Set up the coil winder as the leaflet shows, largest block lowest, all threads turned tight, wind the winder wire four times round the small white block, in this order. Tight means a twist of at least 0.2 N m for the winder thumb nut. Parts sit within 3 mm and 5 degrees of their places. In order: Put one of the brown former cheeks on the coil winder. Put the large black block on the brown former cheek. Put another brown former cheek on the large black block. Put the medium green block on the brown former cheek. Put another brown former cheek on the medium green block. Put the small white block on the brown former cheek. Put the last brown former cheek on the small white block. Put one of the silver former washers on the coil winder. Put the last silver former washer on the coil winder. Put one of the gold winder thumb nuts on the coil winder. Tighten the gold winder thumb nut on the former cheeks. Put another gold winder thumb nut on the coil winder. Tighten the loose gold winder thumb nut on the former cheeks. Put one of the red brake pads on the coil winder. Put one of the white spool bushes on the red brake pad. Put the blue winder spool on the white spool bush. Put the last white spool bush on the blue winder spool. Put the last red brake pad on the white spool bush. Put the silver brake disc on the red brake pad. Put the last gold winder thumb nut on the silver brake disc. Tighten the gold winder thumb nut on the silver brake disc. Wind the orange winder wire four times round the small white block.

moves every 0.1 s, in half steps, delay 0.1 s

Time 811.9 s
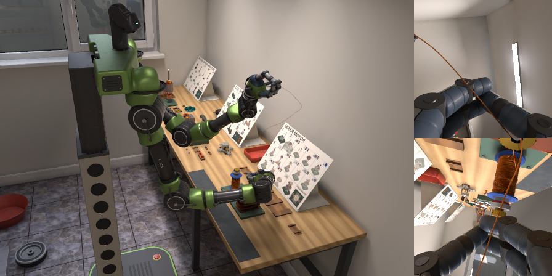C528 R560726589470541586415529457000t500497644i512505646m488505645e475716534 L560594530540459418464411527000t500501643i512500646m488498645e480681603

Rt500505498i500496499m500497499
R501500493t500499500i500501500m500501500 L497498504
R506502481503502501500t500499500m500501500 L497498508
R514504461506502503500 L500500513
R519508445508504507500 L501500520
R525512435509504509500 L503502523
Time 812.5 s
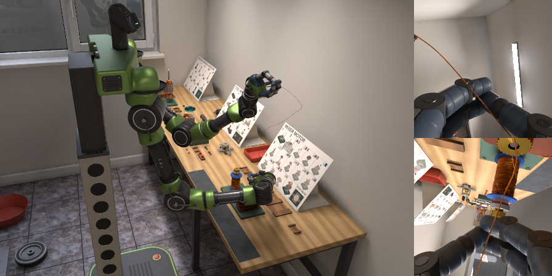C528 R561727587471539587414529458000t500497644i512505646m488506646e476716533 L560594531540459418464411527000t500501643i512500646m488498645e480681604

R525518431509504509500t500501500i500499500 L503502528
R526522432510504511500t500506498i500496499m500497499 L503504532
R526528432511504512500t500514493i500490495m500490496 L505504536
R523536436511506512500t500521488i500484492m500484493 L504508538
R521542437512506514500m500485492 L505514540
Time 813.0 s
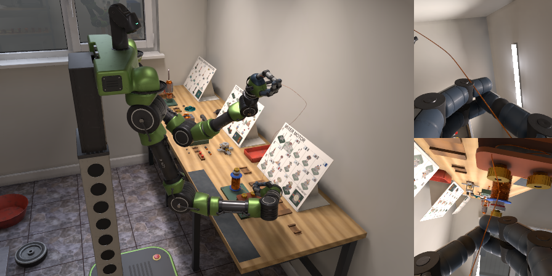C528 R566731573471531591411526462000t500499644i512505646m488505645e481714529 L561595536540459418464411527000t500501643i512500646m488498645e480683607

R513546439512506514500 L506524542
R507548440513506516500m500486493 L506532542
R498546445514506513500 L506538537
R493540452513506511500 L503538532
R489530465509504509500 L502532521
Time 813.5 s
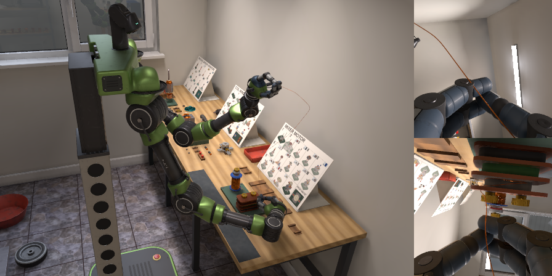C528 R569740561472519594407520468000t500501643i512504645m488504645e487711524 L563600544540459418464411527000t500501643i512500646m488498645e480686611

R492516480
hold
hold
hold
hold
hold
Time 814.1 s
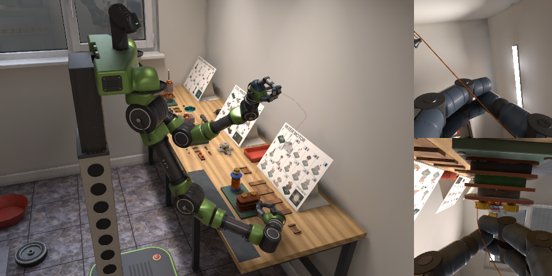C528 R568744556473514595406517471000t500501643i512504645m488504645e488711522 L564604547540459418464411527000t500501643i512500646m488498645e479688613

R502502499495500498500 L497504504
R504508495488498495500 L499510503
R511516492482496491500 L501518502
R513522491477494490500 L503524501
R515524490474494489500 L503528501
R514526488473494487500 L503530501
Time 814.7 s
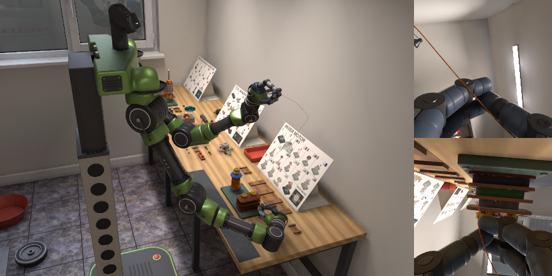C528 R570747555472524593407518467000t500501643i512504645m488504645e490710521 L565607547539459418464411527000t500501643i512500646m488498645e478688614

R514526488475496486500 L503532501
R511526487476498488500 L502532499
R511522490478498489500 L502532499
R507520492484498490500 L500526500
R504512495489498492500 L498516501
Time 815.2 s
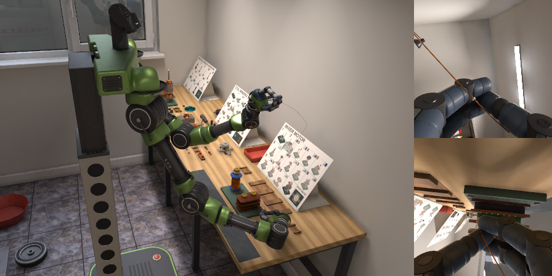C528 R573753552472542586410519462000t500501643i512504645m488504645e493708521 L566614546540459418464411527000t500501643i512500646m488498645e477690614

R501506497
hold
hold
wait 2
R491498496
R484500490
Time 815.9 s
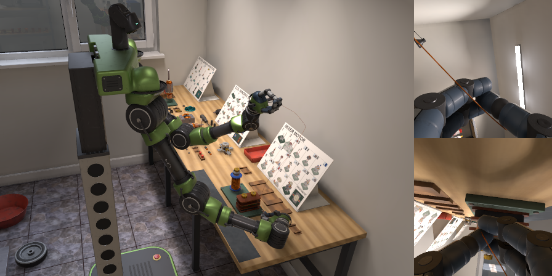C528 R574754551473545585411520460000t500501643i512504645m488504645e493708521 L566616546540459418464411527000t500501643i512500646m488498645e476690614

R484500490
hold
hold
hold
hold
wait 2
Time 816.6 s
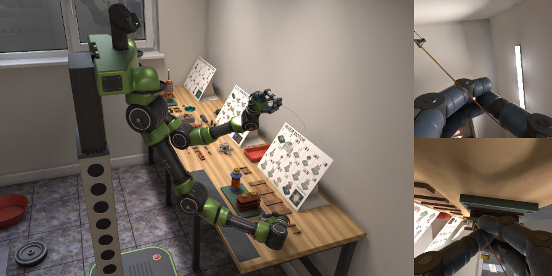C528 R572754550473545585411520460000t500501643i512504645m488504645e492709520 L566616546540459418464411527000t500501643i512500646m488498645e476690614

R495490503506502503500 L496492502
R492482506513502507500 L496484502
R489474513522504511500 L496474502
R486466516528506515500 L496468502
R485464519532506515500 L496464502
R485462519532506515500 L495464503
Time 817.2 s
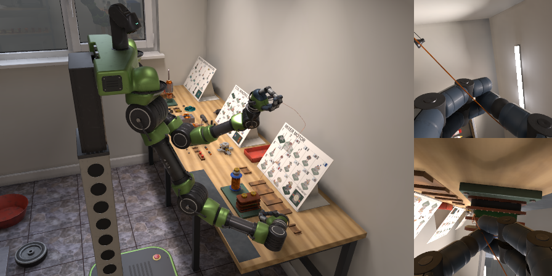C528 R571751552472536589409519464000t500501643i512504645m488504645e491709520 L567613546540459418464411527000t500501643i512500646m488498645e477689614

R486466516530504514500 L495466503
R488472515524504512500 L495472503
R491480509 L496480502
R494488505509502504500 L496490502
hold
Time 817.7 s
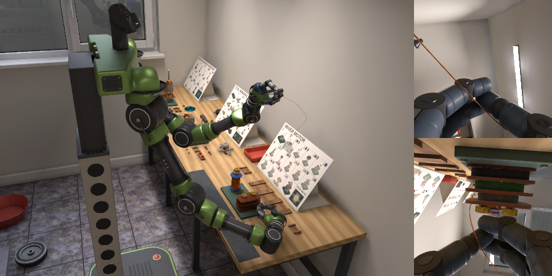C528 R569745555473516595406517471000t500501643i512504645m488504645e489710521 L566607547540459418464411527000t500501643i512500646m488498645e479687613

hold
hold
hold
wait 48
R486494507493494499500 L496492502
R473490514486490498500 L495484503
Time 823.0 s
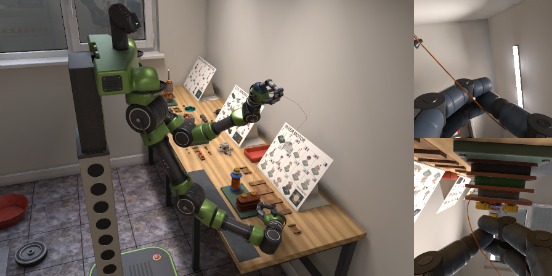C528 R569744555473514595406517471000t500501643i512504645m488504645e489710521 L566607547540459418464411527000t500501643i512500646m488498645e479687613

R457486521478484500500 L496478505
R443484521473480501500 L496476505
R435484518471476501500 L496478505
R431490511471474501500 L495480503
R430496505474476502500 L495486503
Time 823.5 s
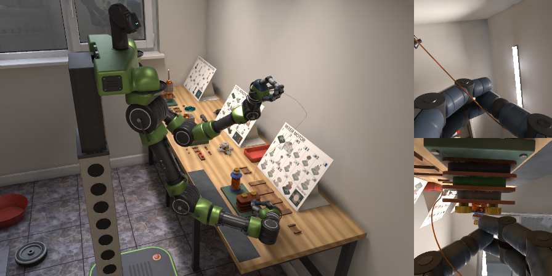C528 R561742558464527589409512459000t500501643i512504645m488504645e483713524 L566603547540459418464411527000t500501643i512500646m488498645e480686613

R431500498478478500500
R430504492480478501500 L496498505
R431506489484478499500 L496502505
R432512486485478501500 L496510505
R434518485486480503500 L496516505
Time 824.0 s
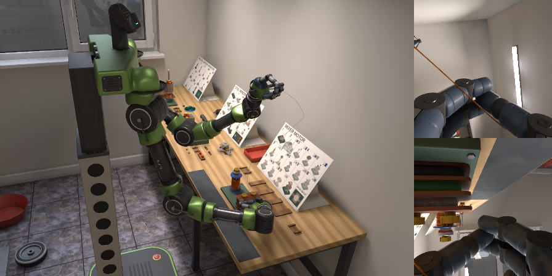C528 R547743557450540577417504444000t500501643i512504645m488504645e476716527 L566602547540459418464411527000t500501643i512500646m488498645e481685613

R435524484487480505500 L496526505
R438528485489482506500 L496534505
R440534489489482506500 L496546505
R442538492489484506500 L496556505
R444542496489488508500 L496566505
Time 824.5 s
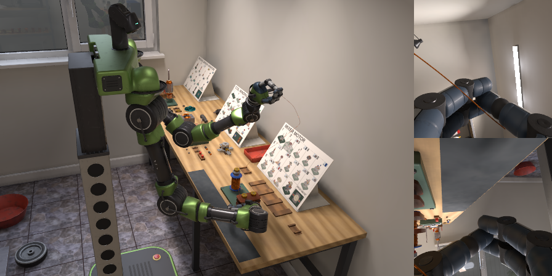C528 R534748554440545566425496434000t500501643i512504645m488504645e471717528 L566608548540459418464411527000t500501643i512500646m488498645e479688614

R447546498489492508500 L496574505
R454542499490496507500 L495572503
R464536501492498506500 L495562503
R476524501 L495540503
hold
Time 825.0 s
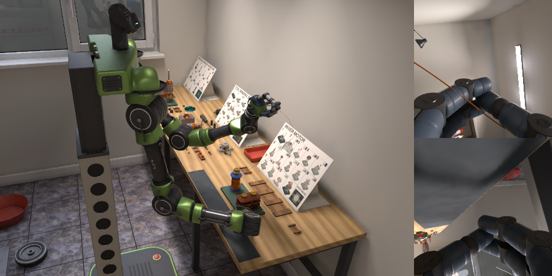C528 R524757553433545559429487430000t500501643i512504645m488504645e465718529 L566622548540459418464411527000t500501643i512500646m488498645e474693616

L496506502
hold
hold
hold
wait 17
R483498502502502499500 L497502506
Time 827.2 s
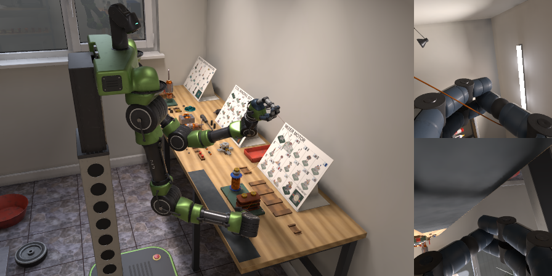C528 R523759553433545559430486430000t500501643i512504645m488504645e464719530 L566624548540459418464411527000t500501643i512500646m488498645e473694616

R469496505502506499500 L497504511
R451494514503510496500 L491502521
R443490525504512495500 L481496533
R444490540506514495500 L474490541
R454492554508516494500 L470488545
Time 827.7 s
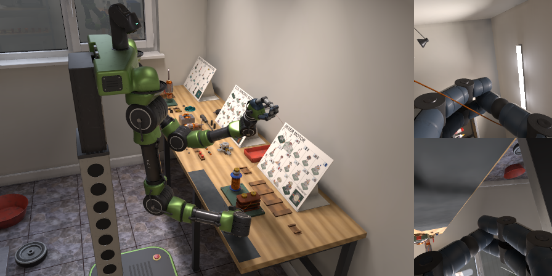C528 R516758556437546563426489434000t500501643i512504645m488504645e457720532 L565625552540459418464411527000t500501643i512500646m488498645e473695617

R464496564508516494500 L469486548
R474500570507514492500 L466484552
R479502572505512493500 L464484557
R483502575505510493500 L462486561
R484502574505508493500 L459492564
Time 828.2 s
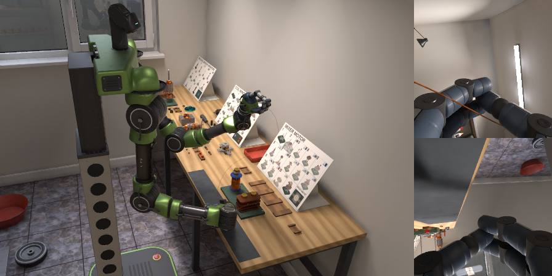C528 R510757569445546570420495441000t500501643i512504645m488504645e443720535 L559622562540459418464411527000t500501643i512500646m488498645e469699622

R484502574505504493500 L458496567
R487500566505502493500 L460500562
R488500554506500495500 L467502553
R491500534 L477502534
L487500518
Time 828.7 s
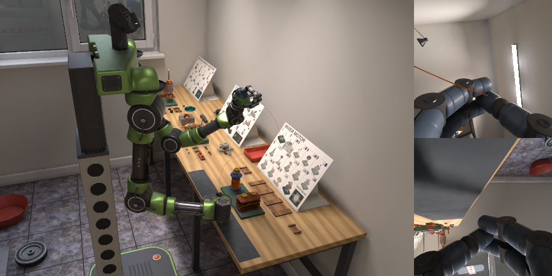C528 R507758582449546573419501442000t500501643i512504645m488504645e437719534 L552622574540459418464411527000t500501643i512500646m488498645e463704628

Rt500512492i500488494m500489494
Rt500506496i500493497m500494497
Rt500500499i500498499m500499499 L496498502
Rt500496501i500502501m500502501 Lt500486492i500511493m500511494
Rm500502501
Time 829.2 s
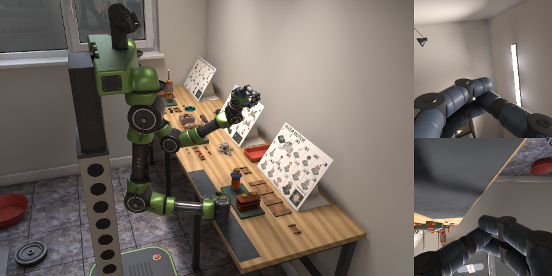C528 R507758584449545573418502442000t500499643i512504646m488505645e436719534 L551622575540459418464411527000t500501643i512500646m488498645e462705629

Lt500491495i500507495m500506496
Lt500496497i500504497m500503498
Lt500502501i500499500m500498501
Lt500503501i500499501m500498501
Lm500498501
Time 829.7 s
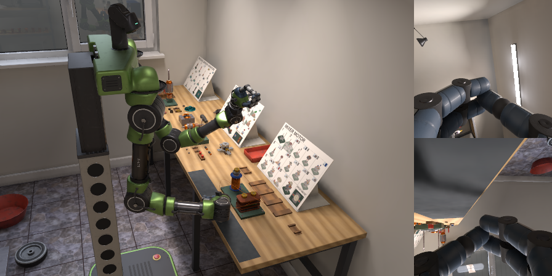C528 R507758584449545573418502442000t500497644i512505646m488506646e436719534 L551622575540459418464411527000t500503643i512497646m488496645e462705629

Li500499500
Lt500501500
hold
hold
hold
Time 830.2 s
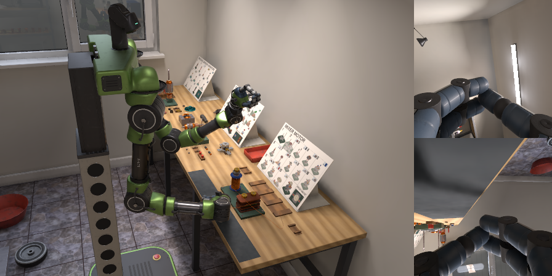C528 R507758584449545573418502442000t500497644i512505646m488506646e436719534 L551622575540459418464411527000t500504643i512497646m488496646e462705629

hold
hold
hold
hold
hold
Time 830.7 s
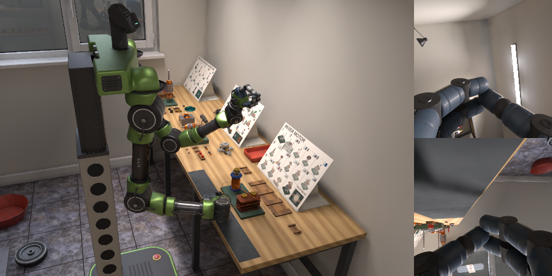C528 R507758584449545573418502442000t500497644i512505646m488506646e436719534 L551622575540459418464411527000t500504643i512497646m488495646e462705629

Lm500501500
Lm500501500
Lt500501500
hold
Rm500500499
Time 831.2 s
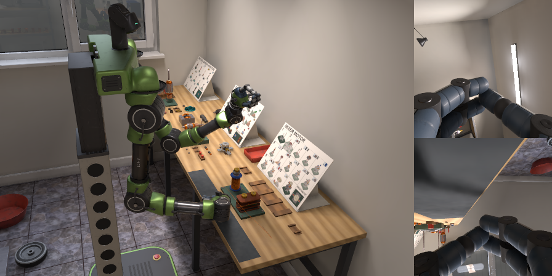C528 R507758584449545573418502442000t500497644i512505646m488506646e436719534 L551622575540459418464411527000t500505643i512497646m488496646e462705629

Rm500500499
Rm500500501
Rm500500501
hold
hold
